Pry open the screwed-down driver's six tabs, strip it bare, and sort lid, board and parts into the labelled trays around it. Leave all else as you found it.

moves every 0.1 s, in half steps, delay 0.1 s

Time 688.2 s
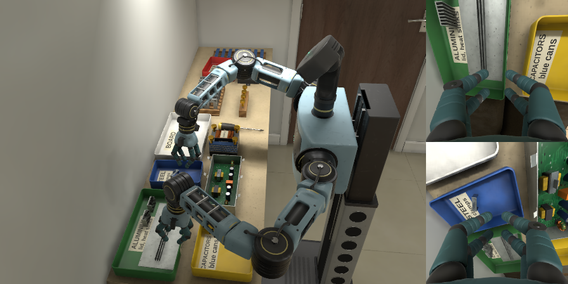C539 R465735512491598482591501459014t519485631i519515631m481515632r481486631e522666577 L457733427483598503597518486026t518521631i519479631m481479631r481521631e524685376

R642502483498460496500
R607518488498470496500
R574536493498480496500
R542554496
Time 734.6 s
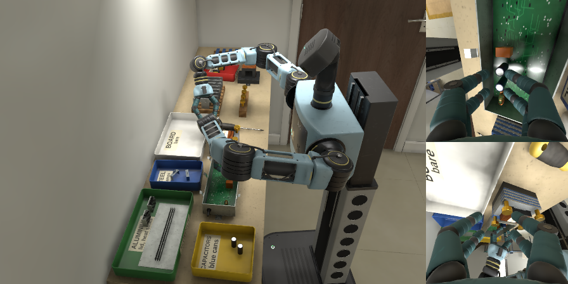C539 R482727576513582444597500523046t518469631i519531631m481531631r481469631e550684624 L504747513535594494407535514024t519520631i519480631m481480631r481520631e509676445

hold
L504512498t500495500i500504500m500505500r500495500
Lt500499500i500499500m500502500
Lt500494498i500509497m500510497r500491497
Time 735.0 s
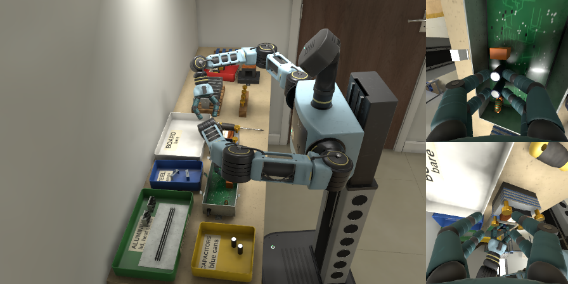C539 R482727576513582444597500523046t518469631i519531631m481531631r481469631e550684624 L504751513534594495407534514017t519516631i519482631m481483631r481516631e508678446

L503502497t500488495i500519492m500519492r500482492
Lt500484492i500526488m500526487r500475487
Lr500476488
hold
Lt500486494
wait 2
L503494497
L503488497
L503478497
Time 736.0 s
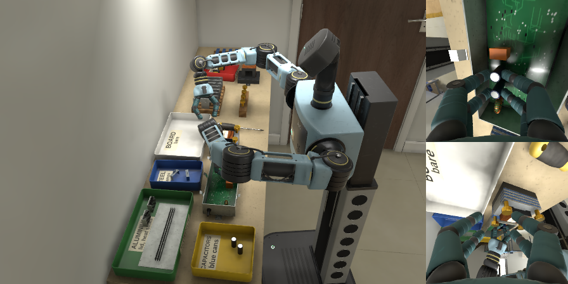C539 R482727577513582444597500523046t518469631i519531631m481531631r481469631e550684624 L504751513534594495407534514013t519514630i519484630m481485631r481514630e508678445

L504464498
L504436498
L502412499
L500406491500496500500
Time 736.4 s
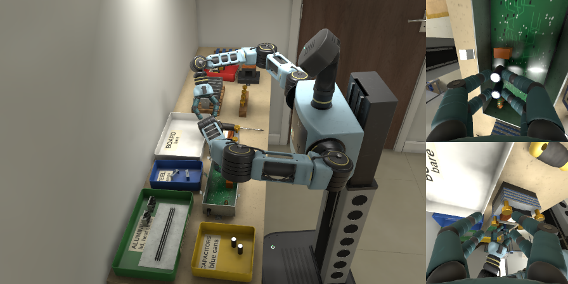C539 R482727576513582444597500523046t518469631i519531631m481531631r481469631e550684624 L504747513534594495407534514012t519514630i519485630m481486630r481514630e509676445

L498418481500490500500
L492444455501476502500e509466447
L488470426501460502500e514468416
L479486388500438504500e525474376
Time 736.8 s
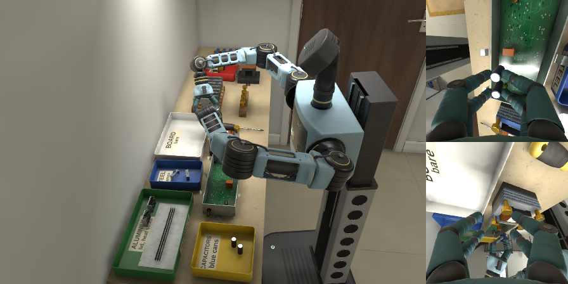C539 R482727577513582444597500523046t518469631i519531631m481531631r481469631e550684624 L504734511534594496406534510012t519514630i519485630m481486630r481514630e510669441

L475494360500420504500e542480347
L470498335498406505500e563486330
L468498321498398505500e584490329
L467500315495394504500
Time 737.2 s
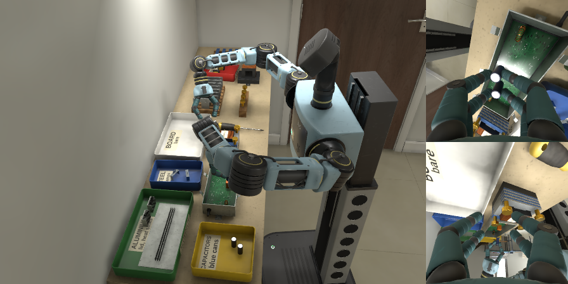C539 R482727576513582444597500523046t518469631i519531631m481531631r481469631e550684624 L499732492530595509408531475012t519514630i519485630m481486630r481514630e515665419

L467500315495392504500
L468500316495392503500
L468500321493396503500
L472502339493406503500
